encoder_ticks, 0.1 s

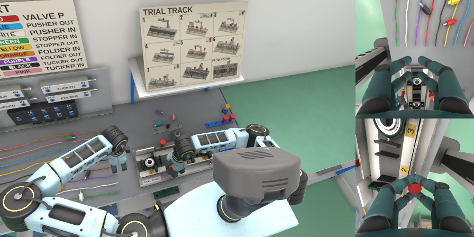R joints 55 21 -83 115 -121 93 75, 313 12 84, -2 8 -100, -97 -26 0, 0, tips 19 -4 129, 19 5 130, -19 5 129, -19 -5 129. L joints 99 66 -112 128 -95 77 60, 375 232 149, 0 0 -100, 100 -1 0, 11, tips 19 14 131, 19 -14 131, -19 -14 131, -19 14 131. Torso joints 791. Base. Camera -2 256 1107, 46 -29 -84, -30 -94 15
2677,2292,1102,3358,674,3103,2899,0,19,-4,129,19,5,130,-19,5,129,-19,-5,129,3177,2803,776,3499,963,2924,2735,11,19,14,131,19,-14,131,-19,-14,131,-19,14,131,791,0,0,2048

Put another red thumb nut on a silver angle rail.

2674,2293,1099,3360,670,3100,2900,0,19,20,112,19,-32,100,-19,-31,101,-19,30,101,3177,2803,776,3500,963,2924,2735,11,19,14,131,19,-14,131,-19,-13,131,-19,14,131,791,0,0,2048
